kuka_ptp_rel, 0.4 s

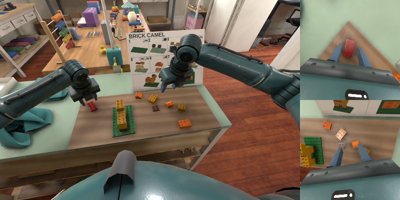R joints 72 44 -68 110 66 -89 46, 500 -161 855, 33 9 -94, 25 -97 0, 47. L joints 66 34 -70 89 51 -91 78, 563 202 774, 29 16 -94, 48 -88 0, 47. Torso joints 276. Base. Camera 108 -14 1205, 68 -12 -72, -17 -99 0

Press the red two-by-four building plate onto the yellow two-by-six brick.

R: PTP_REL {A1 -5.18, A2 2.81, A3 -3.01, A4 -1.42, A5 -3.94, A6 7.65, A7 -3.08}
L: PTP_REL {A1 -0.13, A2 -0.02, A3 -0.08, A4 -0.05, A5 -0.12, A6 0.16, A7 0.04}
SET_torso({t1 1.6})
